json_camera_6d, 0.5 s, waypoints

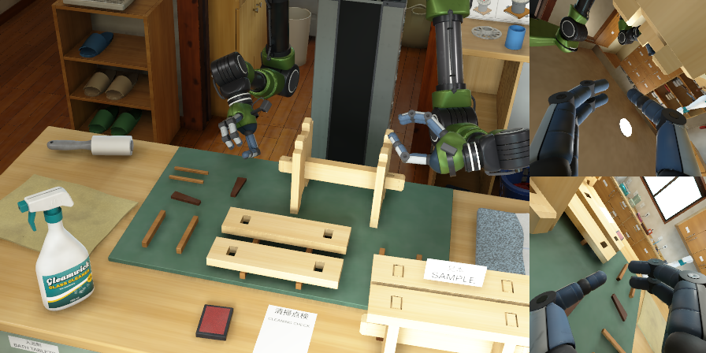R -58 -57 1693, -3 76 -65, -53 -56 -63, 27, tips 0 -23 130, 12 21 130, -12 22 130. L 290 -101 1530, -80 -47 37, -53 85 -8, 26, tips 0 22 146, 12 -21 146, -12 -21 146. Base. Camera 1058, 2 -82 -58
{"right": {"position": [-0.058, -0.057, 1.693], "rotation": [0.844, -0.324, -0.427, -0.535, -0.559, -0.633], "gripper": 0.027, "thumb": [0.000, -0.023, 0.130], "index": [0.012, 0.021, 0.130], "middle": [-0.012, 0.022, 0.130]}, "left": {"position": [0.290, -0.101, 1.530], "rotation": [0.280, 0.257, 0.925, -0.529, 0.845, -0.075], "gripper": 0.026, "thumb": [0.000, 0.022, 0.146], "index": [0.012, -0.021, 0.146], "middle": [-0.012, -0.021, 0.146]}, "base": [0.000, 0.000, 0.000]}

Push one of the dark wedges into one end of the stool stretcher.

{"right": {"position": [-0.069, -0.026, 1.709], "rotation": [0.355, -0.055, -0.933, -0.900, -0.290, -0.325], "gripper": 0.028, "thumb": [0.000, -0.023, 0.129], "index": [0.012, 0.022, 0.130], "middle": [-0.012, 0.022, 0.130]}, "left": {"position": [0.225, -0.133, 1.501], "rotation": [0.345, 0.008, 0.938, -0.651, 0.722, 0.234], "gripper": 0.026, "thumb": [0.000, 0.022, 0.146], "index": [0.012, -0.021, 0.147], "middle": [-0.012, -0.021, 0.147]}, "base": [0.000, 0.000, 0.000]}
